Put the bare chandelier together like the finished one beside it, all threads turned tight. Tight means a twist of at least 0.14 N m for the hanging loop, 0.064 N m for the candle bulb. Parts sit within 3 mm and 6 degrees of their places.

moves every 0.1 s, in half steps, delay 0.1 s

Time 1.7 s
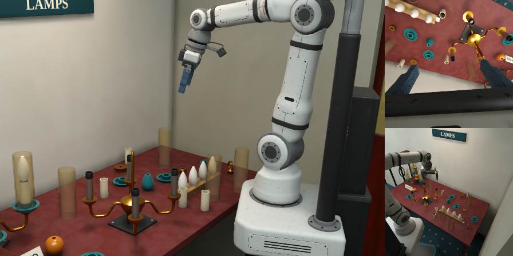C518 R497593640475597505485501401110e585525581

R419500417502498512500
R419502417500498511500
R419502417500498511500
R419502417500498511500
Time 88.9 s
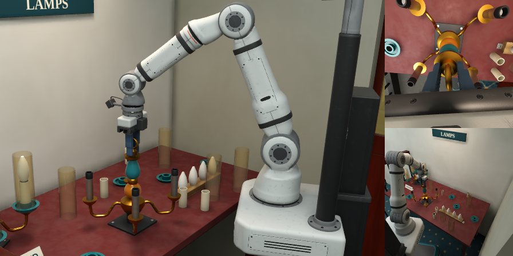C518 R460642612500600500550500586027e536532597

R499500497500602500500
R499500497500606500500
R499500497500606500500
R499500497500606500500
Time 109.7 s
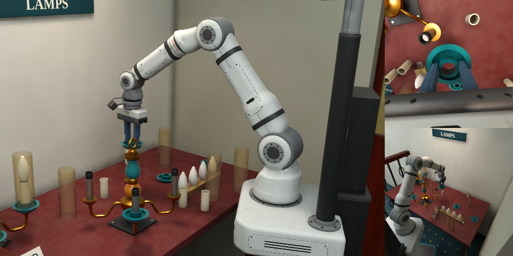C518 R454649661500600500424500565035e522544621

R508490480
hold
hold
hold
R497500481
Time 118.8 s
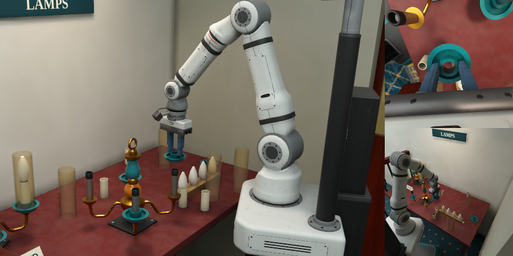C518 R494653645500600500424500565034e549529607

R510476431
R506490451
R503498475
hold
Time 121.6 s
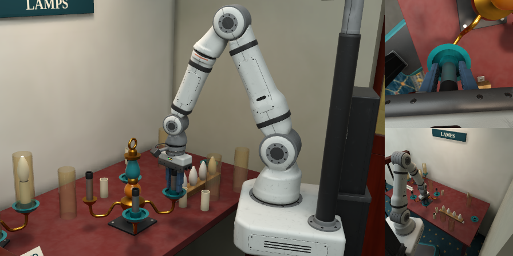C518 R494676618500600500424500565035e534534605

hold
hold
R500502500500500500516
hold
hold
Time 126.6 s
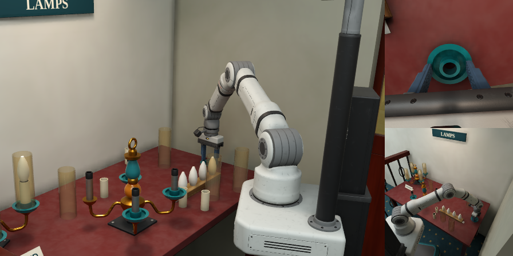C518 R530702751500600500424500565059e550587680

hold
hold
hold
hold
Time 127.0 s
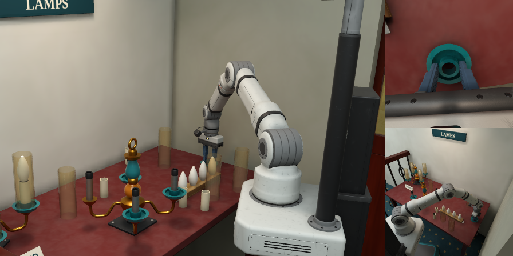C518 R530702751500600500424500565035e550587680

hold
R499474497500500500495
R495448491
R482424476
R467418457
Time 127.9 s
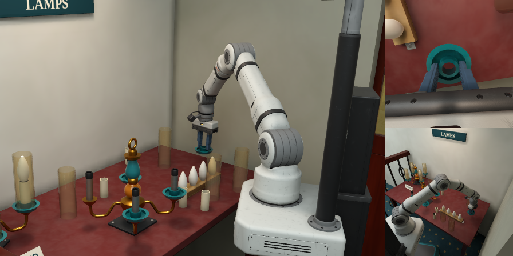C518 R520679737500600501424499565035e546563664

R443450422
R443454422
R442458419
R440460416
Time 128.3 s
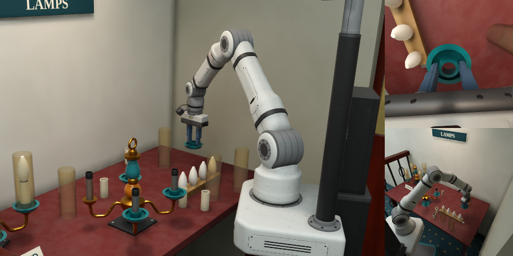C518 R508668720500600501424499565035e541552652

R440462416
R440462418
R439464416
R439468416
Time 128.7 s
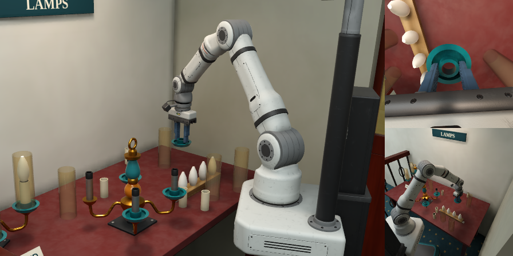C518 R496661704500600501424500565035e539546642

R439470416
R439472416
R437472415
R437474413
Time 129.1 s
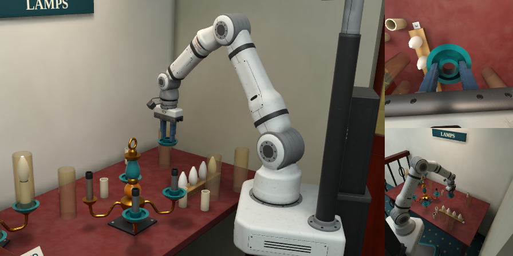C518 R483655685500600501424500565035e536541631

R439474414
R439476414
R437478415
R437480415
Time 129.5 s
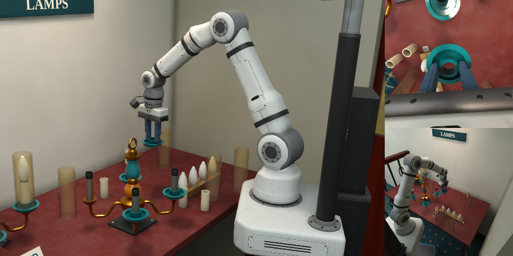C518 R470649667500600500424500565035e532538621

R437480413
R437482413
R436484412
R436488412
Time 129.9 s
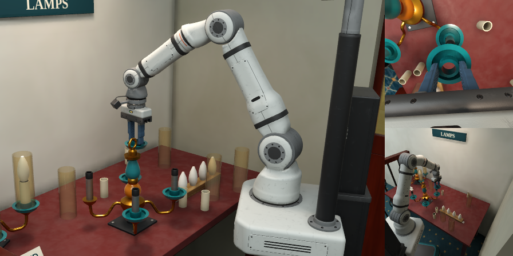C518 R455645645500600500424500565035e527538611

R438490411
R438492411
R436498412
R440506418
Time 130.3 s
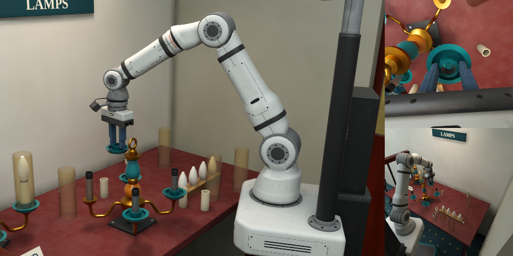C518 R443643628500600500424500565035e522540605

R452516436
R469522458
R486516482
hold
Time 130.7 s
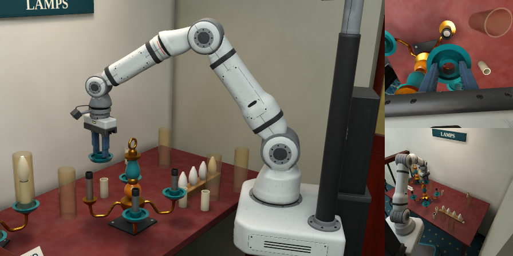C518 R433646614500600500424500565035e514544600

R502498501
hold
R499498497
R488500487
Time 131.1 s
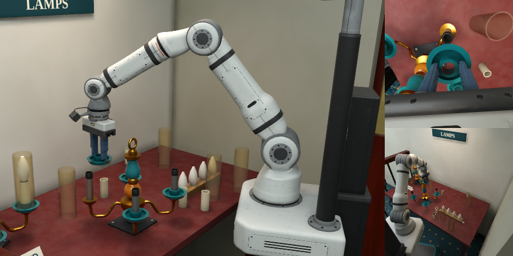C518 R433647614500600500424500565035e514545600

R476504473
R471510465
R472516463
R482520476
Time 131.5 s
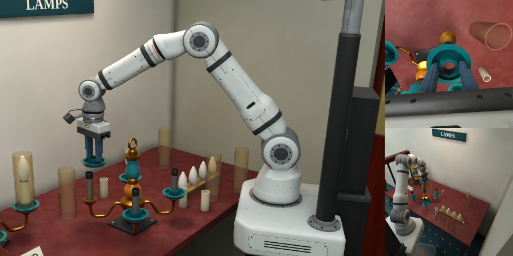C518 R428648609500600500424500565035e511547598

R491524490
R498522499
R500520500
hold
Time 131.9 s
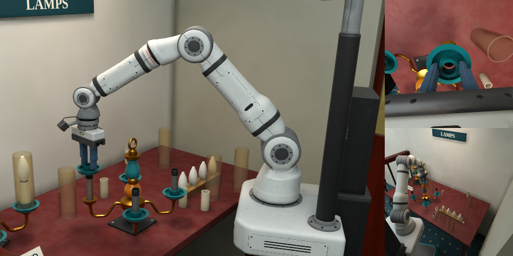C518 R426653606500600500424500565035e507550597

R502504501
hold
hold
R500520500
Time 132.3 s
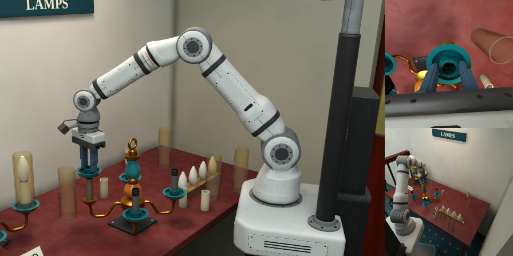C518 R426654606499600500424500565035e507550597

R500544500
R500560500
R500564500
R501564498
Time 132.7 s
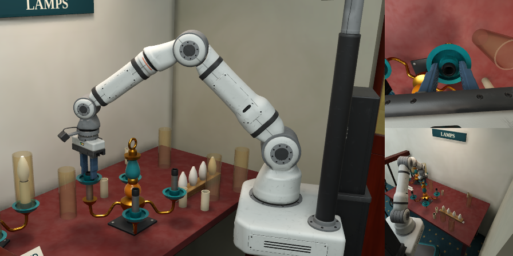C518 R426664606500600500424500565035e502555598

R501560498
R500546500
R502532501
R502516501
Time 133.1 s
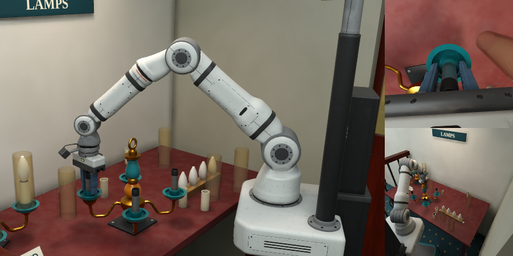C518 R425676606500600500424500565035e498560598

hold
hold
R500500500500500500515
hold
hold
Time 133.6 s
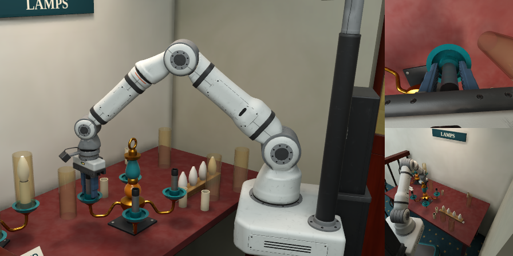C518 R426677606500600500424500565038e498560598

hold
hold
hold
R500486500
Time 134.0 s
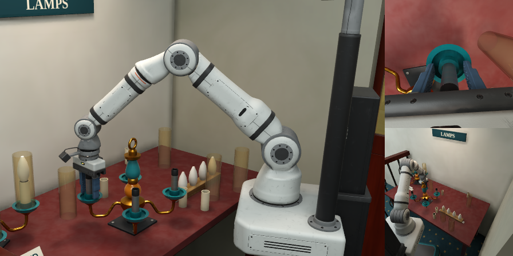C518 R426677606500600500424500565050e498560598

R500460500
R500432500
R503410499
R500410504
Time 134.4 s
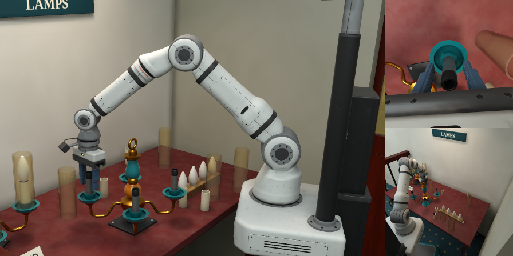C518 R426667606499600500424500565050e501556598

R501428513
R501460537
R502490567
R504516589500500500504
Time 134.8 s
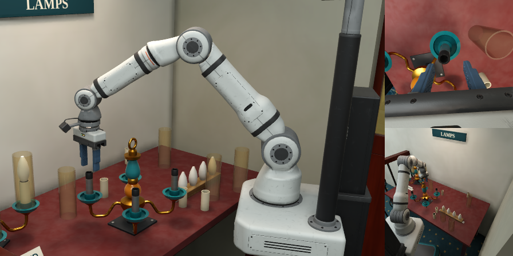C518 R426654611499600500424500565050e507551599

R504534598
R504546598
R502550598500500500500
R503554596
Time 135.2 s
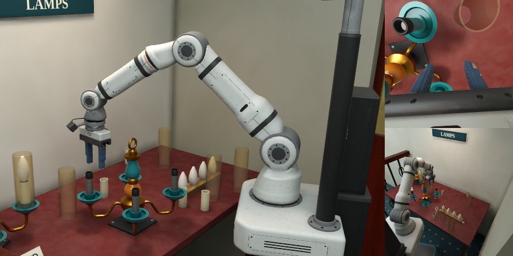C518 R426663634500600500424500565054e503557612

R504558594
R505562590
R504564588
R503560574
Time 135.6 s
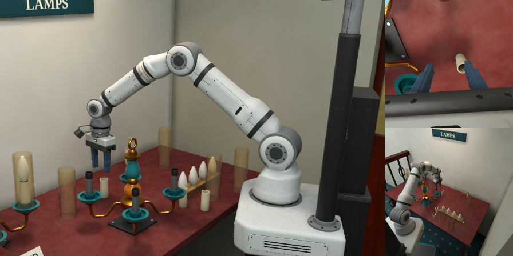C518 R427675652500600499424500565054e500564620

R502552555
R501536530
R500516511
hold
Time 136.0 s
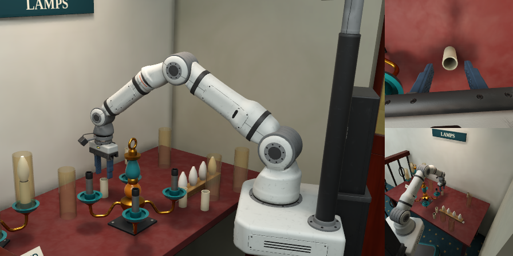C518 R427684662500600500424500565054e497574628

R500498500
hold
R500508500
R503524499
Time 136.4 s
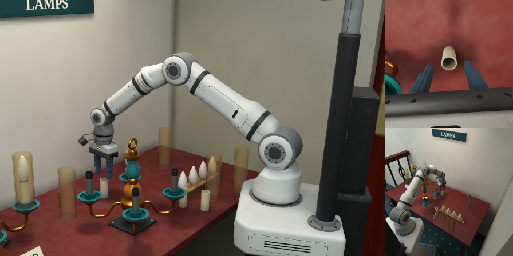C518 R427684662500600500424500565054e497574628

R503538499
R500544500
R500538500
R500532500
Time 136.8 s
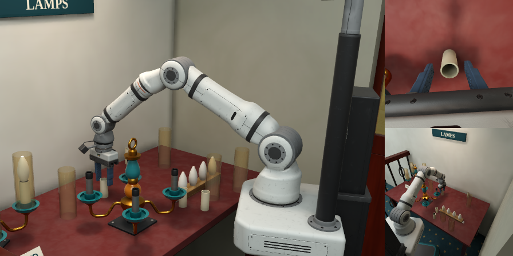C518 R427693662500600500424500565054e495578629

R500520500
hold
hold
R502498501500500500472
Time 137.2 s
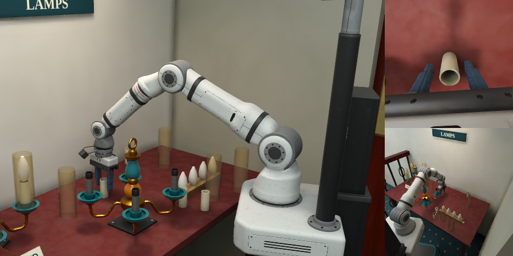C518 R427696662500600500424500565054e494581630

R500500500
R500500500
hold
hold
hold
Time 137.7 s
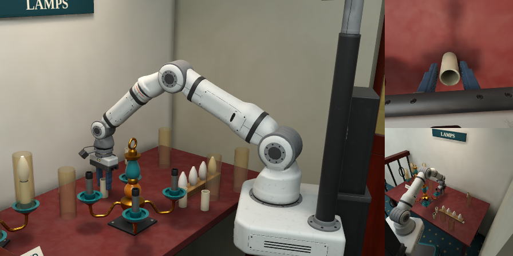C518 R427696662500600500424500565030e494581630

hold
hold
R500480500500500500495
R500462500
R500448500
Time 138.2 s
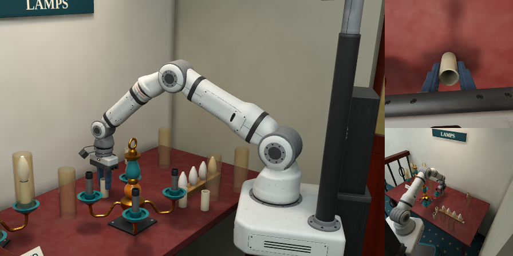C518 R427695662500600500424500565030e494580630

R500444500
R503430499
R506416496
R514404491
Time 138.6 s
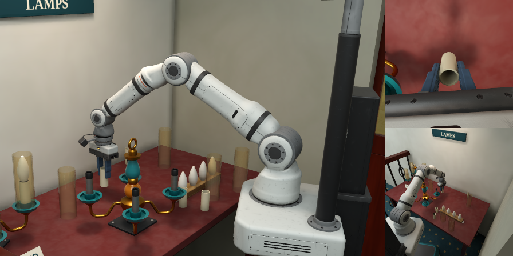C518 R427680662500600500424500565030e499570627

R523400485
R533400481
R542406476
R553414469
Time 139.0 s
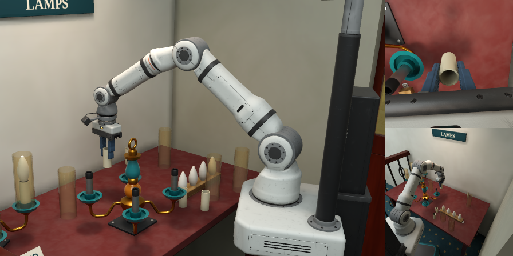C518 R433659659499600500424500565030e509555622

R561424464
R570440459
R571456457
R557482464
